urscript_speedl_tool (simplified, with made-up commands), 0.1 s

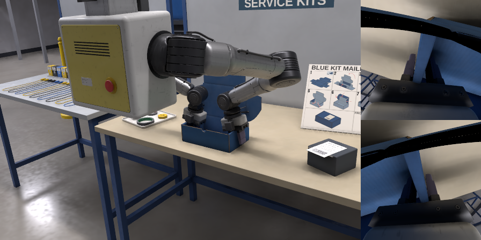R 199 588 1363, 19 97 -15, 75 -24 -62, 24. L 13 589 1515, -18 97 15, 75 24 -62, 26. Base. Camera 1416, -2 33 94, 100 7 0

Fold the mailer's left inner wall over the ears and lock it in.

right: speedl(in_tool([0.011, 0.004, -0.021, 0.00, 0.02, 0.01]), a=5)
right: rq_move(170)
left: speedl(in_tool([0.018, -0.015, -0.058, 0.01, 0.01, -0.04]), a=5)
left: rq_move(170)
set_base([0.000, 0.000, 0.00])
